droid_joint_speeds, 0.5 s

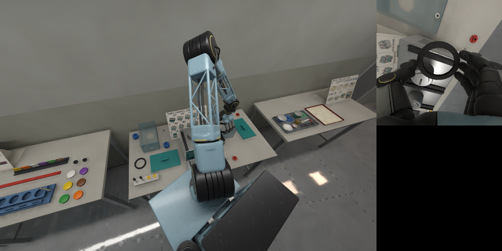R joints 30 51 -37 116 57 33 77, 354 -502 293, 0 -1 -100, -100 8 0, 99, tips 0 -64 176, 30 54 178, 0 59 178, -30 53 178. Torso joints 751. Base. Camera 0 156 1157, 49 -39 -78, -62 -79 0

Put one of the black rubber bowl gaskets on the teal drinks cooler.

[-0.29, 0.01, 0.03, 0.10, 0.12, -0.07, 0.41, 0.45, 0.000, 0.000, 0.000, 0.000, 0.000, 0.000, 0.000, 0.000, 0.000, 0.000, 0.000, 0.000, 0.000, 0.000, 0.000, 0.000]
